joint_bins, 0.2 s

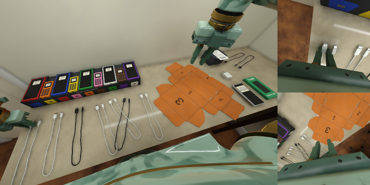R joints 134 71 -103 121 -115 124 -143, 408 -328 1032, 0 0 -100, -50 -87 0, 24. L joints 105 75 -120 94 109 -74 38, 456 483 774, 1 0 -100, -2 -100 0, 15. Torso joints 242. Base. Camera 177 -19 1263, 54 -16 -83, -28 -96 0

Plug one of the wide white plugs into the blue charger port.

127 127 128 127 128 128 128 56 135 127 133 127 137 113 132 14 128 128 128 128
